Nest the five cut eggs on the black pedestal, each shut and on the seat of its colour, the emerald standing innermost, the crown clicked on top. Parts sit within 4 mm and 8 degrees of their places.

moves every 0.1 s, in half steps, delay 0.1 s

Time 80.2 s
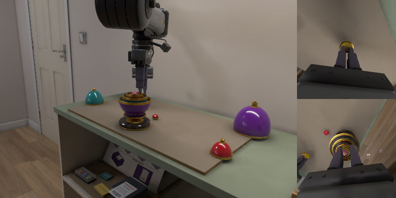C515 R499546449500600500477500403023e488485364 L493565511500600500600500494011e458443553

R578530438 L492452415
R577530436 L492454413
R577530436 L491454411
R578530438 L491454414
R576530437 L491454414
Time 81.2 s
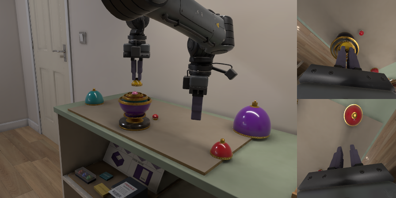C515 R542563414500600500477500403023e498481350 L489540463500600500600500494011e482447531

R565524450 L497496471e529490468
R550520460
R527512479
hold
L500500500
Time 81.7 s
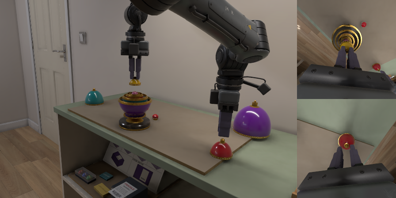C515 R556568404500600500477500403023e505479347 L488539458500600500600500494011e485446527

hold
hold
hold
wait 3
R498514501 L497524502
R498528501 L496548505
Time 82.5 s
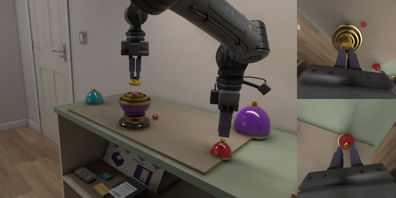C515 R555568404500600500477500403023e505479347 L488539458500600500600500494011e485447527

R497528500 L495548503
R502520499 L498534501
R502510499 L501518502
R500504500
L500500500
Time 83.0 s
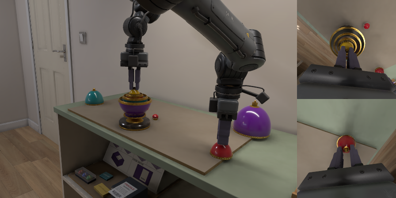C515 R555574404500600500477500403023e506478347 L488549458500600500600500494011e482451527

R500500500500500500486 L500500500500500500506
hold
hold
hold
hold
hold
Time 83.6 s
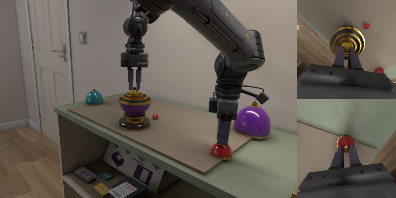C515 R555574404500600500477500403012e506478347 L488549458500600500600500494017e482451527

R498496501 L499496498
R490476510 L495472503
R475454520e471508508 L489452515500500500506
R454446539e455512517 L468462545497500500500
R435446553e446516528 L447484571
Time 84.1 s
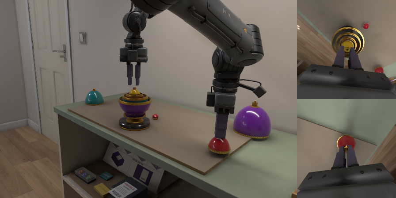C515 R553568406500600500477500403011e503479347 L486543460500600500600500494017e482448529

R424450563e443516537 L435506585498500501500
R423454561e438516544 L435520582496500501500e418480585
R423456561 L437526581496500501500e392486586
R423458564 L438526583496500501500e366494577
R424458563 L435528582e350494564
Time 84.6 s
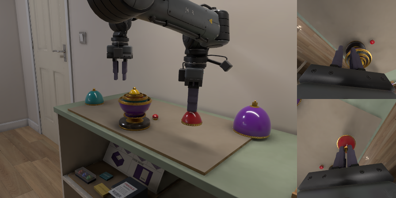C515 R533554422500600500477500403011e487483357 L470545481500600497600500494023e461443552

R424456563 L437528581497500500500e346488549
R423456561 L437528581497500500500e353478535
R423456561 L438528583497500500500e360474520
R425456560 L438528583497502500500
R423458561 L437526584496502501500
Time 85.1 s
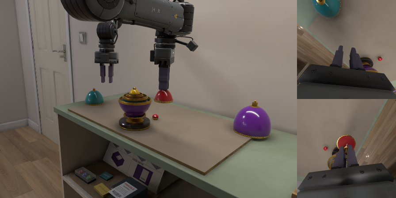C515 R511542439500600500477500403011e473483367 L452552504499600494600500495023e421439563

R423460564 L438526583e417466500
R424468563 L441526580497500500500e422472494
R438490551 L447522567497500500500e445476495
R456510538 L459518553497500500500
R478512518 L479510529
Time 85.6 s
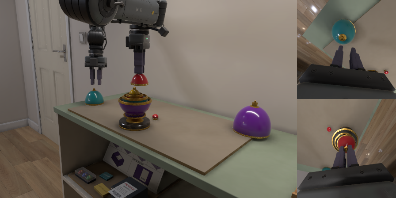C515 R491533455500600500477500403011e471484376 L435559525499600490600500494023e400430563

R493504505 L494502509
hold
hold
R498524504
R496546505
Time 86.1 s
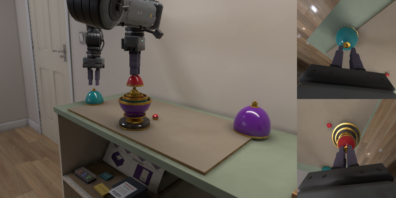C515 R488535458500600500477500403011e474485377 L433561529499599490600500494023e398429563

R501546502
R500534500 L500504500
R500518500 L499516498
L498528497
R502500496 L498528497
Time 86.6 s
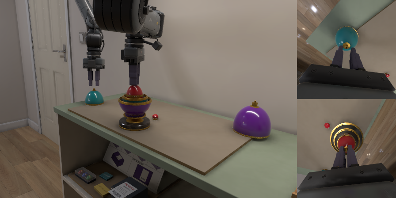C515 R488544458500600500477500403011e486488377 L433563529499599490600500494023e399432562

R503500493 L500522497
L502512499
hold
hold
R500500500500500500506 L500500500500500500486
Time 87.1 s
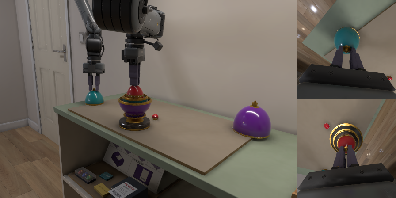C515 R488544458500600500477500403011e486488376 L433567528499599490600500494023e401434562

hold
hold
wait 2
L500500500
R500496500 L500496497
R507478500 L510480486
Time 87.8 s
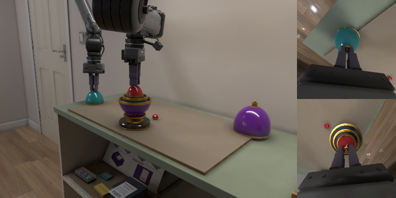C515 R488544458500600500477500403017e486488376 L433567528499599490600500494011e401434562

R522460499500502500513 L524462471
R552466498501504502500e436488523 L539450451
R586484493500504503500e454490532 L550446436
R601498490500504503500e478496535 L557448428
R601506490501504502500e496502537 L556450426
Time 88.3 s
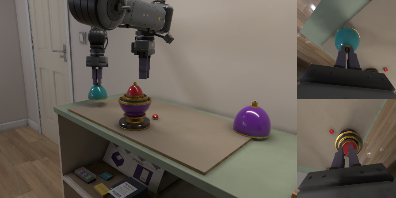C515 R499538457498600501475500403017e473485380 L440557518499599490600500494011e403432563

R599510491501504502500e510504542 L554450428
R600510493501504502500e524506537 L554448428
R600510493501504502500e533508533 L557448428
R601510490500506500500e540510528 L556450426e601526490
R600508493500506500500e547510528 L556450426e612526482
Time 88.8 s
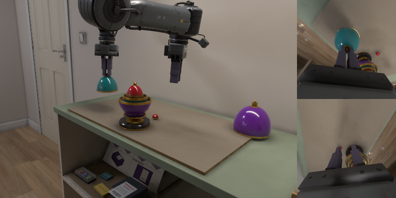C515 R530541454495600501471500404030e478487393 L458541496499599490600500494011e427440563

R600510493501504502500 L557450428e618524473
R602510492501504502500 L556450426e623518463
R601510490501504502500 L556450426e634500455
R601510490500504500500 L556450426e651466447
R599510491500506500500 L556450426e656438440
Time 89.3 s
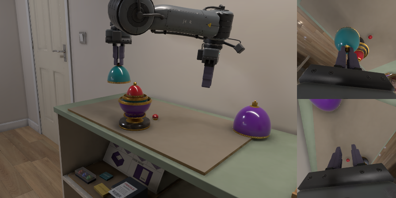C515 R558544452493600503467500406030e496488403 L474527476500599490600500494011e463441552

R600508493501506502500 L558458425e644426426
R599510491501504502500 L553472426e611442422
R599512491501504502500 L542500441e562484439
R595516492501504502500 L527528462e524516464
R577520495501504502500 L512524482
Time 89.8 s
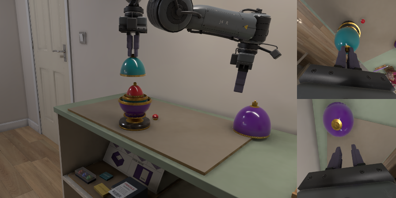C515 R586547450491600503462500407030e521484405 L487521458499599490600500494011e488431534

R557520494 L504508495
R529514497
hold
R498502501
hold
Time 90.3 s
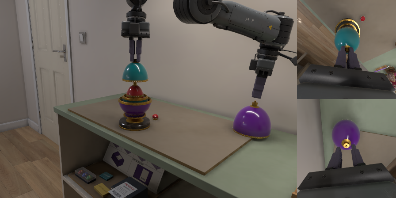C515 R596550450490599504461500408030e530481404 L488523457499599490600500494011e488432534

L500502500
L500522500
R498502501 L501544502
R497520502 L500558500
R494538502 L498562501
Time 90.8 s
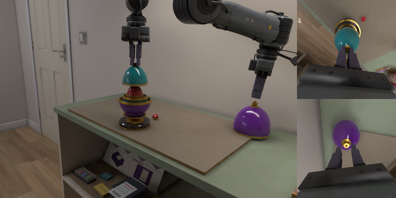C515 R596551450490599504461500408030e529481404 L488528457499599490600500494011e487435533

R496538501 L498548501
R497528502 L500530500
R501512502 L500514500
R499504498 L500504500
hold
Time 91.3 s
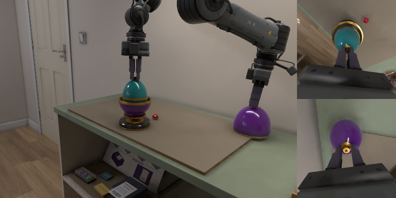C515 R595559450490599504461500408030e532481401 L488540457499599490600500494011e484442533

R498500501500502500483 L500500500500500500506
hold
hold
hold
hold
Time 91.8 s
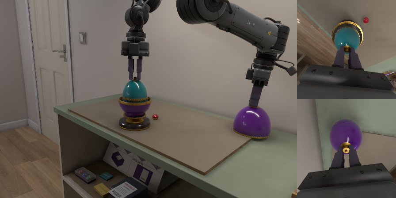C515 R595559450490599504460500408017e532481401 L488540457499599490600500494017e484442533

hold
R497496500 L501496502
R480480502 L505472507497506500500
R466464504 L505452511497510500500e509462516
R473472504e473508507 L501464509
Re509496499 L501488502
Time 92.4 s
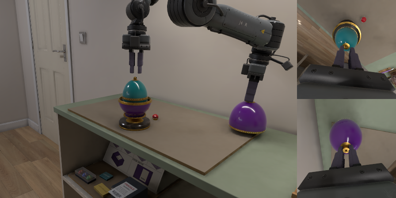C515 R589553451491599504460500408017e525483402 L489532459499599489599500490017e485436535

Re530490494
Re533490491
Re535488490
Re535486487
Re536484485
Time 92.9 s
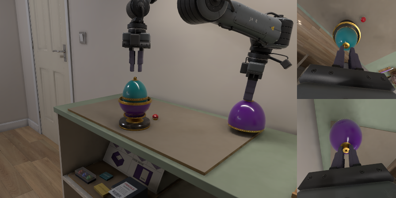C515 R590553451491599504460500408017e532481400 L489532458499599489599500490017e485436535

Re537484484
Re538482481
Re538480481
Re536480482
Re535478480
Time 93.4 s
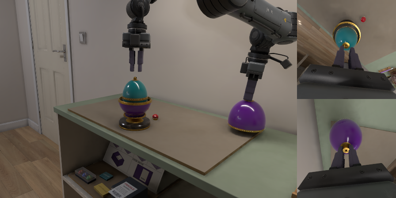C515 R590553451490599504460500408017e544475394 L489532458499599489599500490017e485436535

Re533476481
Re535476483
Re533476484 L500500500
Re531474485
Re531472488
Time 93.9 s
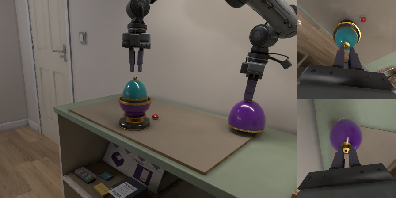C515 R590553451490599504460500408017e552470391 L489532458499599489599500490017e485436535

Re531472488
Re530472491
Re529470492
Re528468495
Re528468498
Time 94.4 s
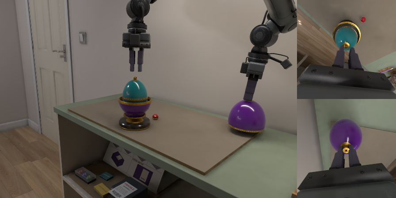C515 R590553451490599504460500408017e562460388 L489532458499599489599500490017e485436535

Re526468499
Re524468500
Re524466503
R496496501e523466501 L502502503500502500519
R465478503e519470482 L514520534497514502500
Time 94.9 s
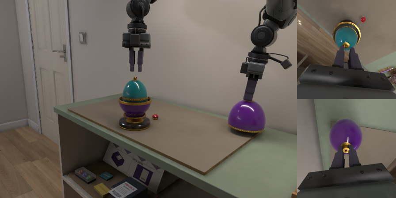C515 R589553451490599504460500408017e567453388 L489532458499599489599500489017e485436535

R426458506e510484461 L530542567493528505500
R404448509e501494460 L533558582492536503500
R403448507 L532566577492536503500
R404448509e502492486 L533572575492536503500
R404448509e514478500 L533572575492536503500e488516504
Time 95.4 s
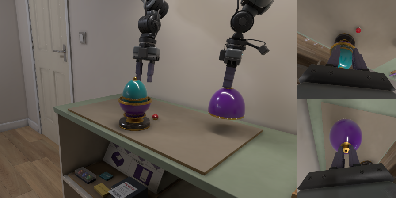C515 R568542452491599504460500408017e570449381 L497546476491598484593502462036e478435543

R404448509e521466512 L530572574492536503500e485530496
R404450509e515476521 L531574571494536502500e484544487
R404450509e506494525 L526568558494532502500e492544479
R404450509e499504533 L517558542494526502500e497540475
R404448509e497504544 L509534523497516500500e496526483
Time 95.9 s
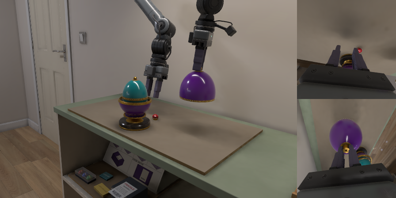C515 R538526454491599504460500408017e573444386 L504568496482596481574500433036e475446539

R403448512e503492559
R403450512e509472579 L501500502
R404448509e508458595
R403448507e502452604
R404450509e490446615
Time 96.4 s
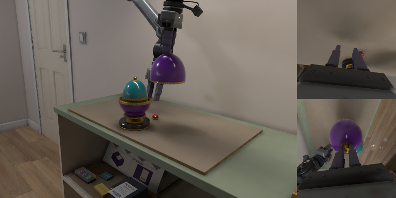C515 R514513456491599504460500408017e573439403 L505569497482597481573500431036e475447538

R399456510e476436627
R401466509e460432628
R421498506e458448600
R447528505e466470566
R473526504e479490532
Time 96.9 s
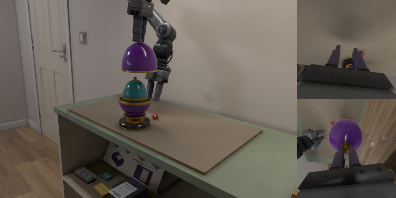C515 R489507458491599504460500408017e565424435 L505569497482597481573500431036e475447538

Re494496509
R500500500
hold
R500502500
R500520500e495502503
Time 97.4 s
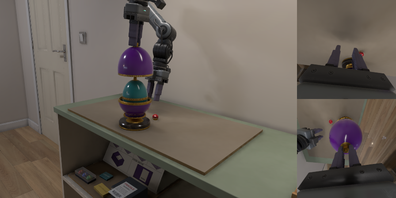C515 R487510458490599504460500408017e562422439 L505569497482597481573500431036e475447538

R500540500e496512501
R501558502e495530493
R502570499e495542489
R502570499
R500566500
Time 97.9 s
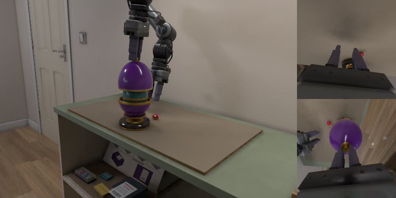C515 R487526458490599504460500408017e561431437 L505569497482597481573500431036e475447538

R500550500
R500532500500500500510
R500514500500500500507
hold
hold
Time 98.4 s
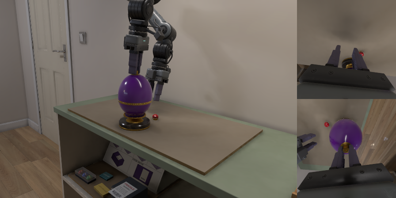C515 R487534458490599504460500408017e560436436 L505569497482597481573500431036e475447538

hold
hold
R500498500 L500502497
R500478500 L502506479
R503454498500500500540 L508510455
R522442482500500497540 L512516433
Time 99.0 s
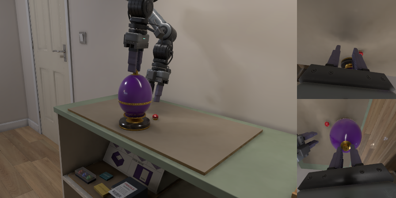C515 R487531458490599504460500408024e560435436 L505570493482597481573500431036e476448537

R542442463499500496540 L514518419
R559460449497500495540e544454459 L514516422
R570482439497500495540e546462441 L512512440
R573496437497500495527 L504508468
R574502435497500495500
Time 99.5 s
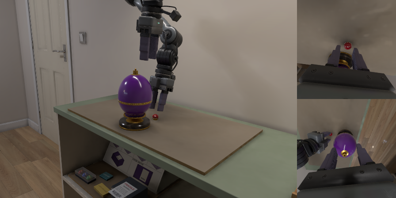C515 R504520444495600502460500408064e573422423 L509574475482597481573500431036e481455523

R573504437498500494500
R571502438498500494500e532486397
R561502445497498495500e522500396
R549502458
R527502476499500498500
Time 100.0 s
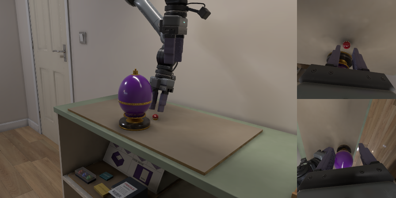C515 R522521429499600500461500408069e581420395 L508574475482597481573500431036e481455523

hold
hold
hold
L498520497
L494538495
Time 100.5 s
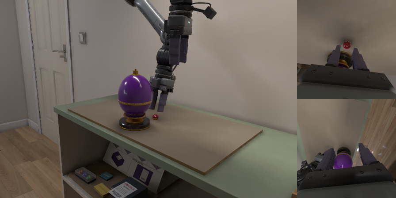C515 R523521428500600500461500408069e581419394 L509574475483597481573500431036e481455523

L491538491
R500500500 L495526496
L499514498
hold
hold
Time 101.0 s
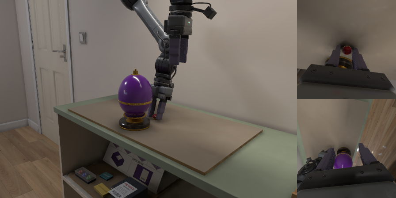C515 R523521428500600500461500408069e581419394 L507582473482597481573500431036e480459518

L500500500500500500485
hold
hold
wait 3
L500494500
L500470500
